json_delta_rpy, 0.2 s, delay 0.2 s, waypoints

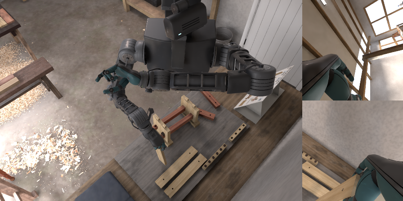R 393 -80 1162, 0 0 -100, 63 77 0, 34, tips 16 14 124, 15 81 125, 6 45 62, -10 43 55. L 391 -264 1666, 69 -72 0, 64 61 -47, 22, tips 16 -21 124, 15 -72 125, 7 -43 74, -10 -40 66. Base. Camera 884 14 2323, -55 -12 -83, -12 99 -6

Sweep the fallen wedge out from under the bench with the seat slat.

{"right": {"position": {"x": -5.3, "y": -15.8, "z": 1.2}, "rotation": {"roll": 0.0, "pitch": 0.1, "yaw": 0.0}, "grip": 0.20, "thumb": {"thumb_x": 1.8, "thumb_y": 21.9, "thumb_z": -4.0}, "index": {"index_x": 1.9, "index_y": -20.8, "index_z": -3.1}, "middle": {"middle_x": 0.0, "middle_y": -0.9, "middle_z": 0.8}, "ring": {"ring_x": 0.0, "ring_y": -0.9, "ring_z": 0.8}}, "left": {"position": {"x": 0.0, "y": -0.1, "z": -1.0}}, "base": {"forward": -0.5, "left": 0.4, "turn_left": 0.0}}
